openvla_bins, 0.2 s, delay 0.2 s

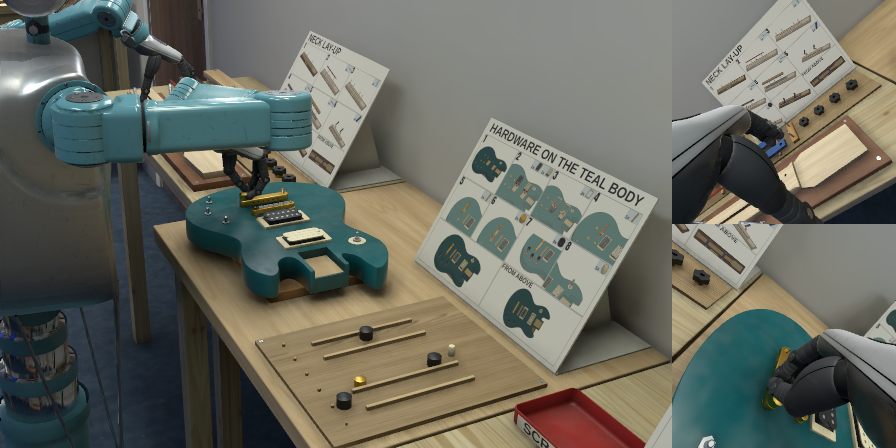R -179 -63 1750, -2 90 43, 96 -10 26, 0, tips 26 51 119, 24 55 124, 5 56 124. L -373 -288 1987, -1 91 41, -85 21 -49, 96, tips 15 12 123, 21 -106 124, 4 -106 125. Base. Camera 1612, 1 -91 -41

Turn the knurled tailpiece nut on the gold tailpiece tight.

128 128 128 128 128 128 37 125 109 132 129 140 130 129 138 130 128 128 128 128 128 128 255 128 128 128 128 128 128 128 128 128 128 128 128
